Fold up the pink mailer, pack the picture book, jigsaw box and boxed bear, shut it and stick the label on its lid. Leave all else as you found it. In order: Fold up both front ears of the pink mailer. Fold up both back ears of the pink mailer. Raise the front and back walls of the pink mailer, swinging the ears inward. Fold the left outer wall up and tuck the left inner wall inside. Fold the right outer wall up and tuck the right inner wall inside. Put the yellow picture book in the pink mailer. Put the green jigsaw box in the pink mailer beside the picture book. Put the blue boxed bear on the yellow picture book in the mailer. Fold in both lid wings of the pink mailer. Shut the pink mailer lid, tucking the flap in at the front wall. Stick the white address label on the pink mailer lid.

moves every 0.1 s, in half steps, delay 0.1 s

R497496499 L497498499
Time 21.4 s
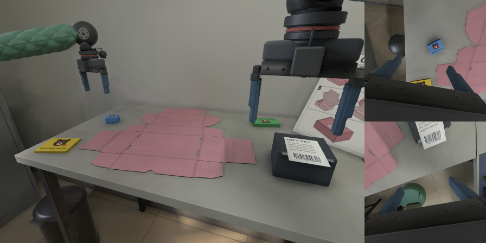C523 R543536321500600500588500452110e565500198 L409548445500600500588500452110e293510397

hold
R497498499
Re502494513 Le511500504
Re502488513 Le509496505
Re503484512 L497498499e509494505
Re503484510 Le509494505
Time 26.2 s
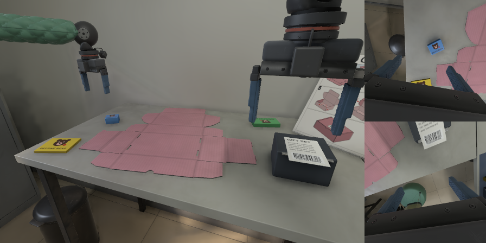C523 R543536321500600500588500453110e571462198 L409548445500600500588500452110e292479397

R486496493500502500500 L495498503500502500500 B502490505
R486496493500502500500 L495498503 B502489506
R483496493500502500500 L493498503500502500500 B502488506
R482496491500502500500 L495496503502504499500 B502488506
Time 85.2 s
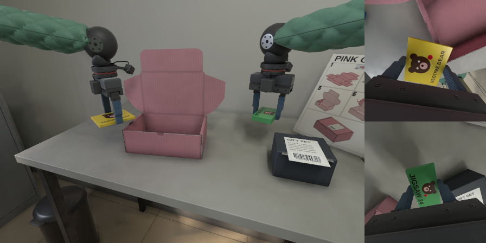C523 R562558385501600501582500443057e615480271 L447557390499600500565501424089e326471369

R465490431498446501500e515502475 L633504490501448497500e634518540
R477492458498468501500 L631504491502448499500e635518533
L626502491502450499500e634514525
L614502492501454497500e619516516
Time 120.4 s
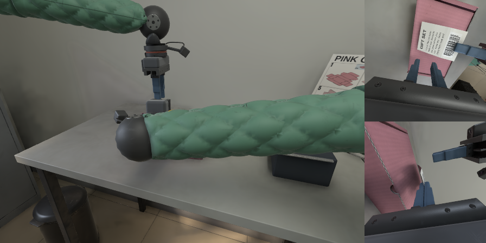C523 R490552381520516597503401516000e596518292 L480545399500600500479500402028e358463378

R497528495479500503500e498494505 L525524492
R498522496474500506500 L548552488
R500514500469500506500 L557574486
R500508500468500507500 L551580487e564554509
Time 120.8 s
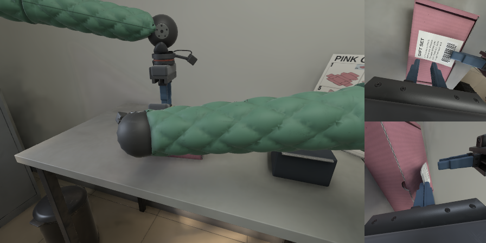C523 R490558380519533592507406532000e596517292 L487552397500600500479500402028e364467379

R498502501468500507500 L531564490e545540505
R498500501469500506500 L509540496
R496496500481500502500 L498520496
hold
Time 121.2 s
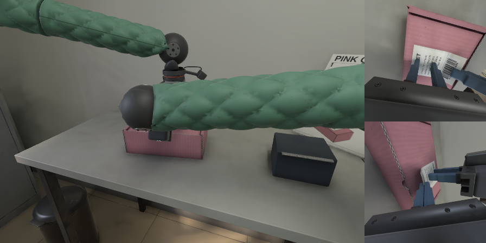C523 R490559381517553583511416552000e597512293 L493562396500600500479500402027e372473380

R495500498500500500500
hold
R495500498500500500510
R495500498500500500509
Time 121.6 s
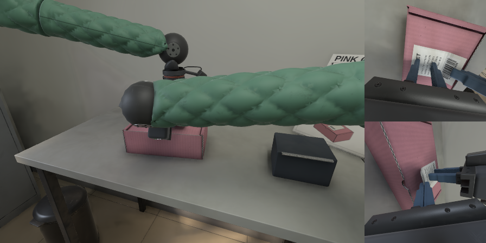C523 R490559381517554582511416553000e597512293 L493562396499600500479500402027e372473380

hold
hold
R495496498500500500506
R496494495
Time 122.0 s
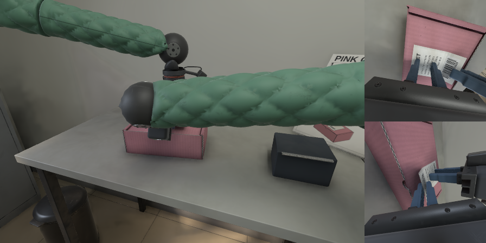C523 R490559381517554582511416553008e597512293 L493562396499600500479500402027e372473380

R495494489
R493492472
R491490453500500500540
R495486443500500500540e510500489
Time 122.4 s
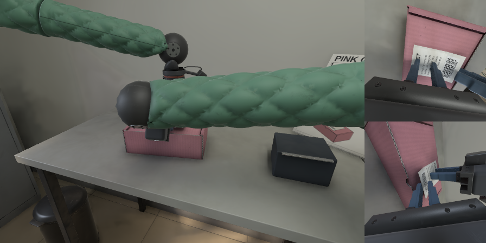C523 R489558377517554582511416553025e597512293 L493562396500600500479500402027e372473380

R508488438499500498526e521492479 L499518498
R544486435e547482446 L495508504502498499500
R584476440e570468411 L494496505
R493498503500500500500e493504508 L503496496500500500500
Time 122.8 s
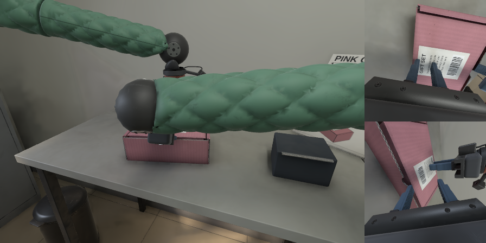C523 R494554366517552583511415551059e602510287 L493562395500600500479500402028e372473380

Re460518550
L497496499497500499500
hold
hold
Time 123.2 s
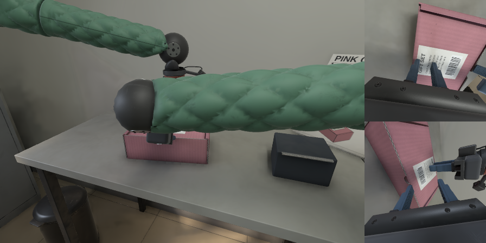C523 R491555369517552584510415551060e601511288 L493562395500600499479499402028e372473380

R498484463 L500490496
R502472435 L500482496
R542470435e547480440 L498476492502496499500
R587476454e571464399 L500476487502492499500
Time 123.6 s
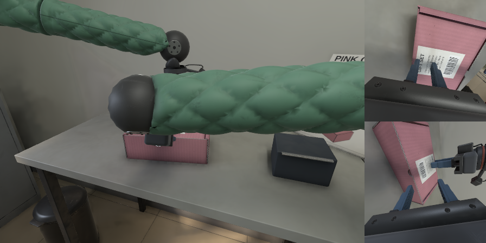C523 R493551361517552584511415551060e603511285 L494560395500600499479499402028e372472380

R614478465e582456370 L500480473502492499500
R615478472e573456365 L502486459
R601482474e557462378 L498494450500500500500
R575486480e540474403 L495502447
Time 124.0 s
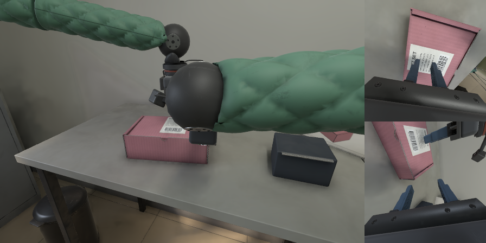C523 R516547353517552584511415551060e618502261 L494557388500600501484501401028e371470380

R543490488e520484444 L492512451
Re506494484 L493518461
R498498501 L495522476
L497522488
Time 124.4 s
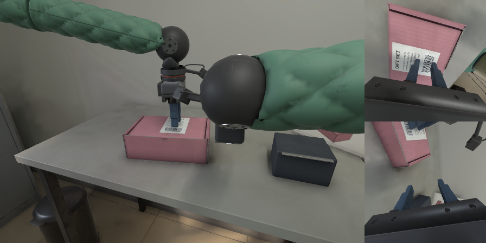C523 R524545351517552584510415551060e624498247 L493559379500600500483500401028e371470380

L497518495
L498514496
hold
hold
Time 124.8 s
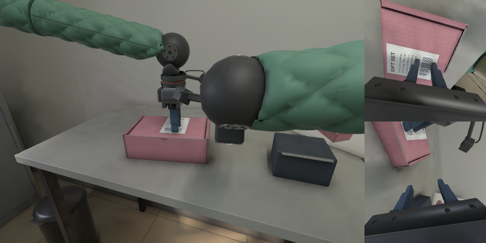C523 R524546351517552584511415551060e624498247 L493562379500600501483501401028e371472380

hold
R522482496500500500540 L495474498
R548466490500500500540 L484442499498500501540e488472497
R556460487502500499540 L450426497500500500540e453466494
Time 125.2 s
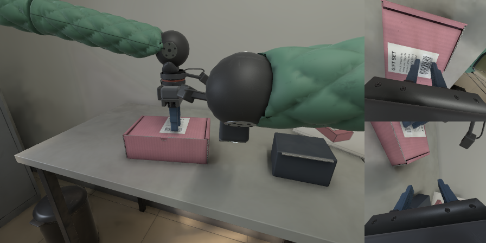C523 R527544351517552583511415551060e624497245 L493560379500600501483501401028e371472380

R549462487502500499540 L411434498500500500540e417472489
R526476494500500500520 L388446503499500498540e397480483
R506492499 L385454504497500499540e394484478
L383456505498500501540e396484472
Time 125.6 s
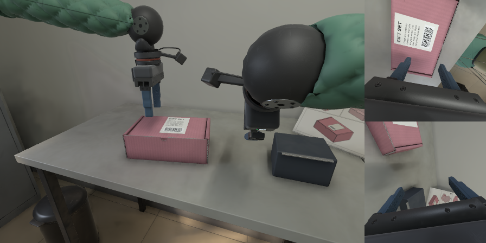C523 R536538349517552584511415551110e628491232 L474547379501600501483501401076e353464377

L386458503499500503523e396484468
L385454502e398486462
L392456501500500500500e401492459
L403462502e412494460
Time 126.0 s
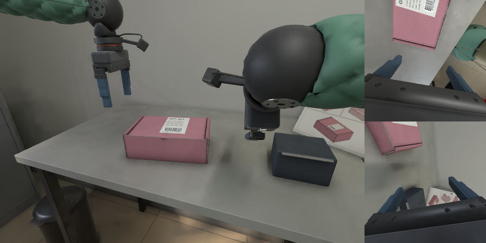C523 R536538349517552584511415551110e628491231 L450538380500600500483500401110e329459369

L421470502
L456484501
L485494501
hold
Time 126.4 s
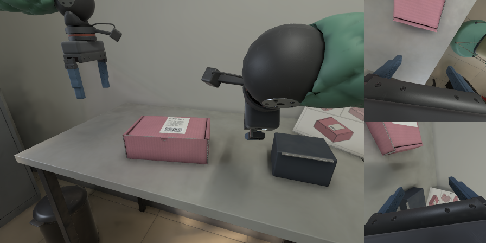C523 R536538349517552584511415551110e628491231 L437533380501600500483501401110e314458362

hold
hold
hold
R496494495 L498498496
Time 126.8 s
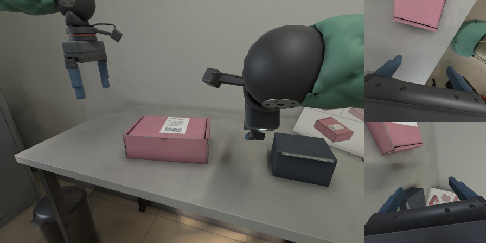C523 R536538349517552584511415551110e628491231 L437533380500600500483500401110e313458362

hold
R498496496
hold
hold
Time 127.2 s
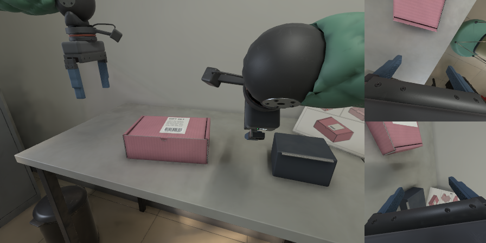C523 R536538349517552584511415551110e628491231 L437533380500600500483500401110e313458362

hold
hold
hold
hold
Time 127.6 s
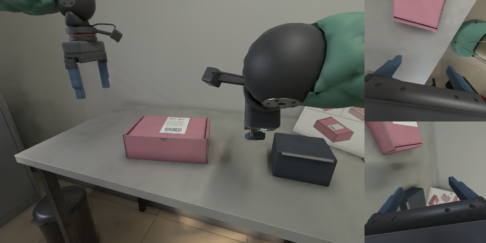C523 R536538349517552584511415551110e628491231 L437533380500600500483500401110e314458362

hold
hold
hold
hold
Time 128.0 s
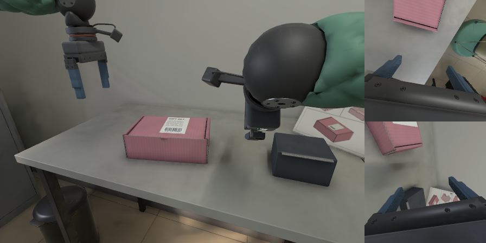C523 R536538349517552584511415551110e628491231 L437533380500600500483500401110e314458362

done
